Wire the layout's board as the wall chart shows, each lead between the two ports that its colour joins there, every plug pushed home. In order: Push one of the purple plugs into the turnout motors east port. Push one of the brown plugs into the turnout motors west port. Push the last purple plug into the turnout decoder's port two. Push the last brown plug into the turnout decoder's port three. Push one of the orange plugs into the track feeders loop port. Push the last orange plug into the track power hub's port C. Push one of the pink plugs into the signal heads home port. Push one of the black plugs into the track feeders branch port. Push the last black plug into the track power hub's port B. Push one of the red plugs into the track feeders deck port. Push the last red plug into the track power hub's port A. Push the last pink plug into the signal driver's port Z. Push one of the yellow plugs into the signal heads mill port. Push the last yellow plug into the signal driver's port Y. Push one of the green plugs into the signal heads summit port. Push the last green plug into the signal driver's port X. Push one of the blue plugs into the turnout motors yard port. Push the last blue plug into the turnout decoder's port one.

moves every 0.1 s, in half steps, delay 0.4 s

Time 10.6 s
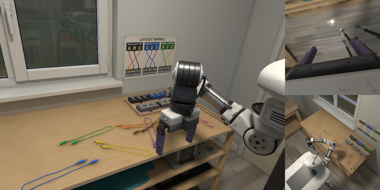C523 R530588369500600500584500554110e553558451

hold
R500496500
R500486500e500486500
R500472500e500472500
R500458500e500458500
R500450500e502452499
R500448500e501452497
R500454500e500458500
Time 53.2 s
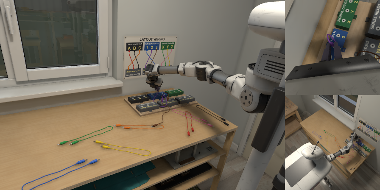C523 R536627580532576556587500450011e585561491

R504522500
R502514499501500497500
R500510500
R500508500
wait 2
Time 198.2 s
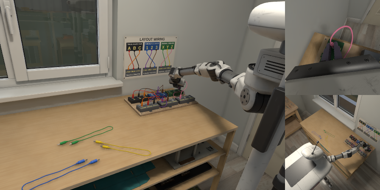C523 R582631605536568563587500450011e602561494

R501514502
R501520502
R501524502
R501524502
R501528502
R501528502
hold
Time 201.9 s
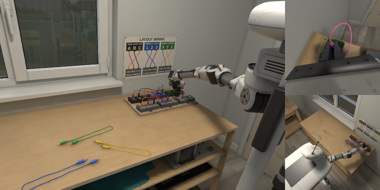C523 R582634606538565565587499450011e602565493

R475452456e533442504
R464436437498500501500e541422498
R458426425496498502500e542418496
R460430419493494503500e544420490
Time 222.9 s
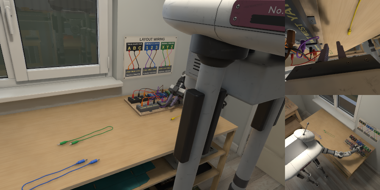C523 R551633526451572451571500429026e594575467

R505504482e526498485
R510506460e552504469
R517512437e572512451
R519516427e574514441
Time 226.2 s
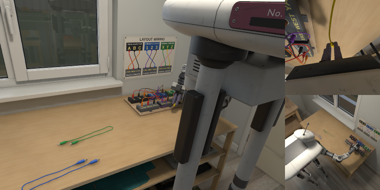C523 R560626522475592468579500439011e611565458

R515472603535488479500
R516476605535486479500
R516482605535486479500
R518490604535488481500e456492523
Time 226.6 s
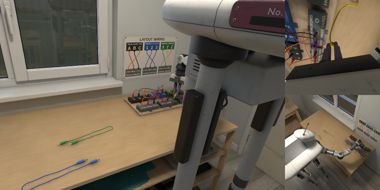C523 R563618541492599488584500446011e603555464

R517494602536488483500e460498519
R517498598536488483500e464506517
R515506593536488483500e467514515
R514514586537488485500e479518508
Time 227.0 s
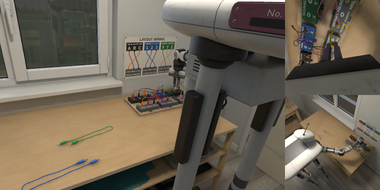C523 R566613562506599511589500454011e593551470

R513520580538488487500e487524506
R513528569538488487500e498526501
R511534561538488487500
R510542546534488488500
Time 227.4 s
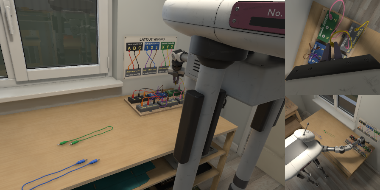C523 R569613582515592536592500462011e584552474

R507544534530490493500
R505542520520494495500
R502538510512496497500
R500526504
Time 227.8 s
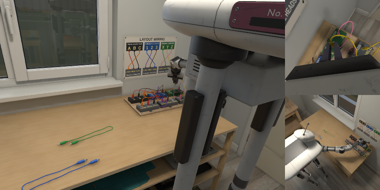C523 R571618596519578559595500470011e582557475

R501516502
R500506500
hold
hold
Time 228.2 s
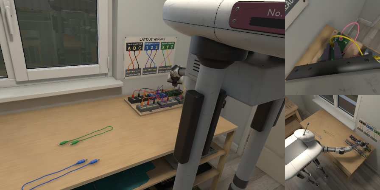C523 R572626600519569569597500474011e583563474

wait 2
R501512497
R502522495502500499500
R501522497
R500512500
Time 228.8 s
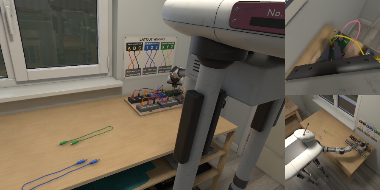C523 R572627600519569569597500474011e583565474

R500508500
R500508500
hold
hold
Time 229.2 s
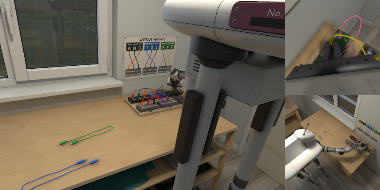C523 R572631599519569570597500474011e583566474

hold
R500508500
R500514500
R501520502
R501526502
R501528502e486510504
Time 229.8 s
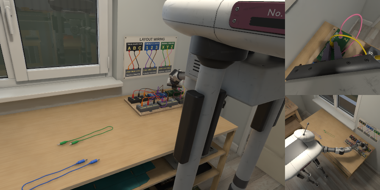C523 R572631599519569570597500474011e583567474

R501534502
R501534502
hold
R500514500
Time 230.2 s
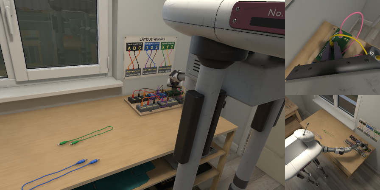C523 R572633599519568571597500474011e582568474

R499504498
R499500498
R501498497
hold
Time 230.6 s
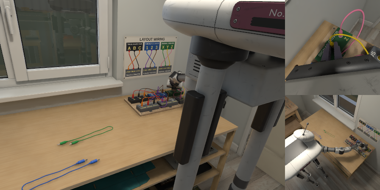C523 R572634600519567571597500474011e581569474

hold
R499498498498500501510
R499500498
hold
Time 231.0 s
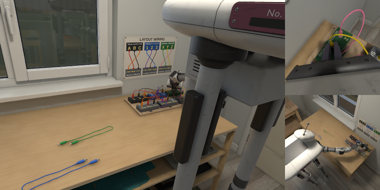C523 R572634600519568570597500474011e581568474

R500498496
R497490488
R494476478
R489456459e554454483
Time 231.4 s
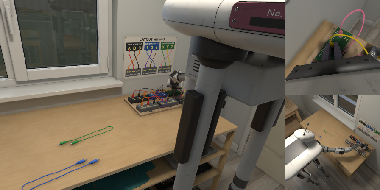C523 R572634600519569570597500474011e581568474

R485438439e568434475
R478428424497502499500
R472426416494502501500
R457434414485504505500
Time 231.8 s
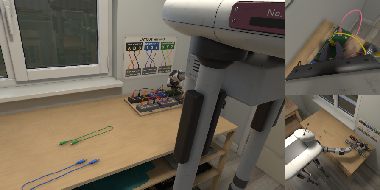C523 R571631596519569570597500474021e585566473

R447442410477508507500e515436484
R430458411471510509500e494444496
R419472412468512511500e479462508
R407488415466512512500e471480514
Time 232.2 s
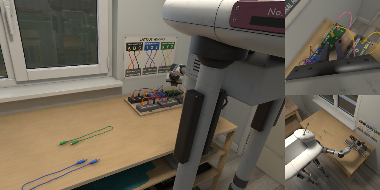C523 R566617581519571568596500473021e598553467

R402500418466512512500e463490520
R397506422467512513500e456500525
R397506422467512513500e455506526
R397506422467512515500e456508523
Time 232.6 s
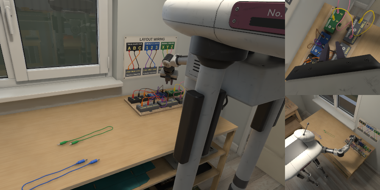C523 R552609563519584552594500466021e599542465

R396504420467512515500e454514524
R397504422467512515500e457516520
R397504422468512517500e457518520
R399506421469512519500e458524520
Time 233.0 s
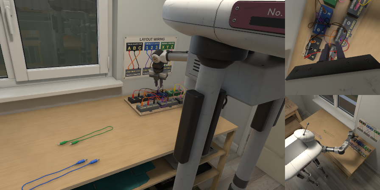C523 R532610547514594530591500458021e591541469

R398504420471512518505e461524516
R399504421471512518500e460526514
R397504422471512518500e458534515
R397504422470512521500e462538513
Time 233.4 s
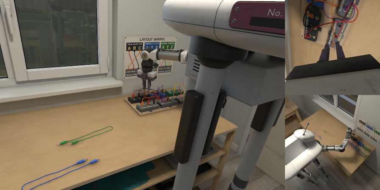C523 R511611531505600508587500450021e582544473

R397504422470512521500
R400506423473512522500e465540510
R400504423473512522500e468538506
R400504423473512523500e465544505
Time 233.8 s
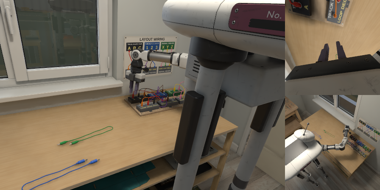C523 R490611515492599488582500443026e574550477

R399502421473512523500e464550504
R400502423473512523500e465548501
R400508423473512523500e464552499
R401504425476512524500e465554496
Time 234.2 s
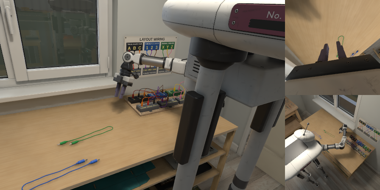C523 R469613499476592471577500436026e567557479

R402504422477512526500e466556494
R406512422480512523500e469556490
R412522426483510521500e465558487
R430538431487508515500e470552488
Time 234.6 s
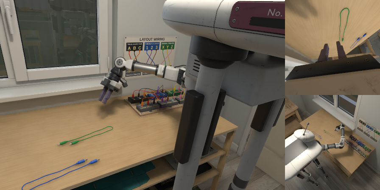C523 R449613483459580457571499430026e559567479

R447552439493504510500
R468558451497502504500
R484556461
R496550473
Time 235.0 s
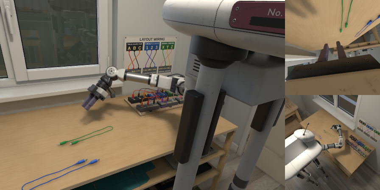C523 R430617467444567451566500425026e552578477

R500542482
R501530488
R502518495
R501508497
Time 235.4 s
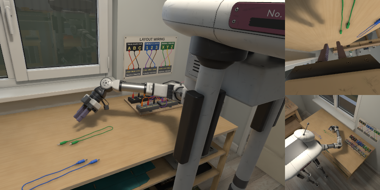C523 R424628458442564450565500424026e548587475

hold
hold
hold
R503502483e505494502
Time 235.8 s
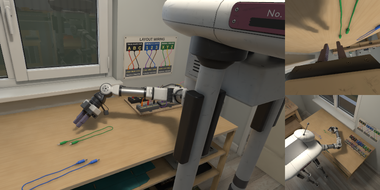C523 R424634455442564450565500424026e548590473

R506506462e512496501
R510514440e513504499
R512522431500498500500e514512496
R511532435e508516494
R509540449500498500500e505520491
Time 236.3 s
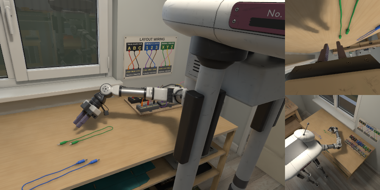C523 R424634454442564450565500424026e548590473

R505538469e502520490
R503534483e498516492
R500522496e498510496
R500516500e498508496
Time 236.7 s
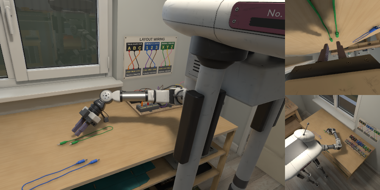C523 R427638442442564450566500425026e550592473

Re499504498
hold
hold
hold
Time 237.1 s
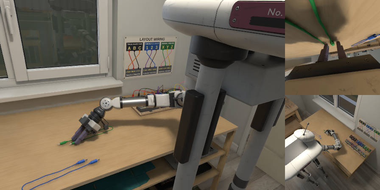C523 R427645437443564449566500425026e550595471

R500502500500500500474
hold
hold
hold
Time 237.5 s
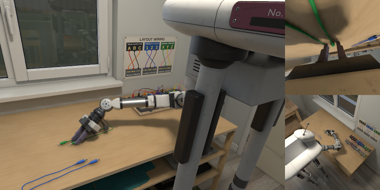C523 R427645437442564449566500425026e550596471

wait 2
R500500500
R503492501
R505480502
R523460511505498496500
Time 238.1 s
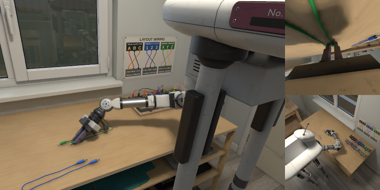C523 R427645437442564449566500425011e551596471

R545446521507494492500
R569442534513492485500e541430525
R587446543516490482500e549420524
R596452550517490481500e557420518
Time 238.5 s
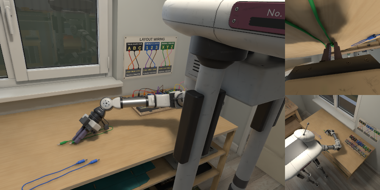C523 R428644437442564449566500425011e551595471

R602458552517490481500e562430509
R602464554517490483500e564440501
R603468555517490483500e566444495
R602470558515490484500e566444491
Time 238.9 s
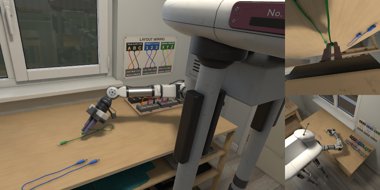C523 R440633444451573453569500428011e559582476

R603472560516492486500
R602474563514492487500
R602478563514492487500e562460477
R601478565514492487500e561454476
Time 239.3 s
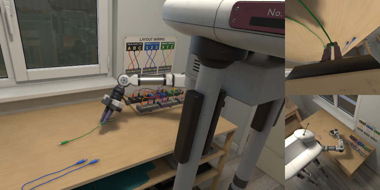C523 R461625455463584460574501433011e573570476

R601478565516492488500
R601482565516494488500
R600480568514494487500
R598482569514494487500e544466471
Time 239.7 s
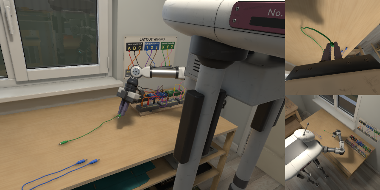C523 R482620467473590467577500437011e587561473

R598482571515492489500e541464470
R597484574516492488500e539470471
R597486574516492488500e537472470
R595488575516494488500e531476472
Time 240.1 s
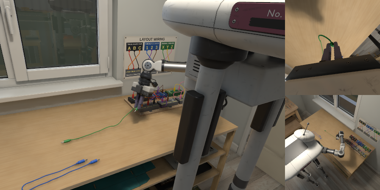C523 R503615481481595476580500440011e599553466

R596490577517494490500e526480475
R592488578517492490500e521482479
R592490578517492490500e519484480
R592490583519492489500e517486481
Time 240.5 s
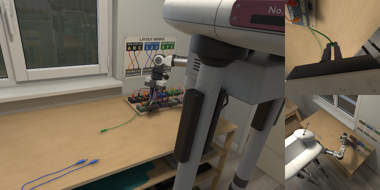C523 R523612496490598486584500445011e607547460

R590492584521492488500e513490485
R587496587521492488500e510494489
R585498588521492488500e507498492
R583500592524492489500e505502496
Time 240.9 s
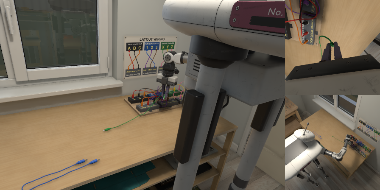C523 R542610511498600497586500449011e612543456

R582502594525490488500e502504499
R576508597529490486500e501512502
R573512598532488487500e500516504
R563522596533488487500e500524504
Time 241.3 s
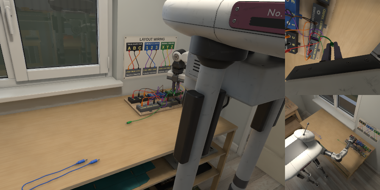C523 R560608529505599511589500455011e614542453

R557528593534488488500e500528504
R542538584536486487500
R531546571536486487500
R517550551532488492500
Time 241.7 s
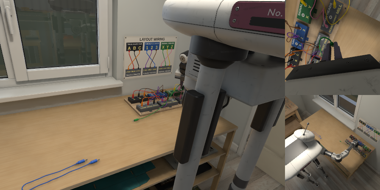C523 R576610548512595529592500461011e614544454

R509550533524492495500
R502544519514496498500
R498536510506498499500
R497524504e495508504
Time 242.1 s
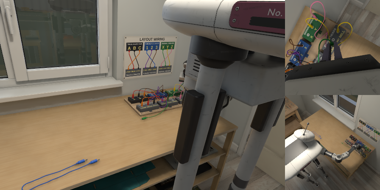C523 R586617566517584552595499470011e614551455

R498516501
hold
hold
hold
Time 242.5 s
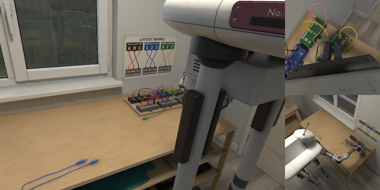C523 R588626571517577562597500474011e614559455

hold
hold
R500508500502500499500
R498518501504500498500
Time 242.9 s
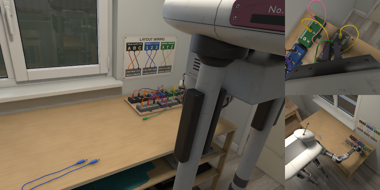C523 R588628571517577562597500474011e614559455

R497520499
R500512500
R500510500
R500508500
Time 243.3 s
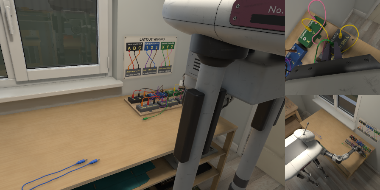C523 R588629571517576562597500474011e614559455

R500506500
hold
hold
hold
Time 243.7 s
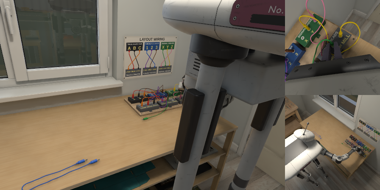C523 R588631571517576563597500474011e614561455

R500508500
R500512500
R501518502
R501522502
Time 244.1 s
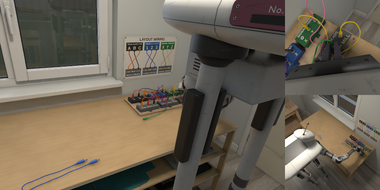C523 R588632571517576563597500474011e614562455

R501522502
R501526502
hold
R500524500
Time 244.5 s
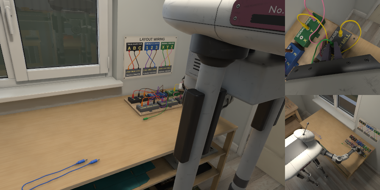C523 R588633571517575564597500474011e614563455

R499516498
R499508498
R499498498
R499496498e499488503
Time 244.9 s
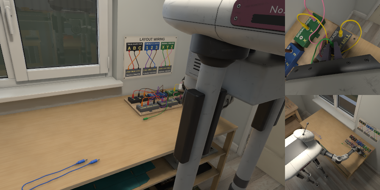C523 R588633571517574565597500474011e613564455

hold
hold
hold
R499498498500500500510
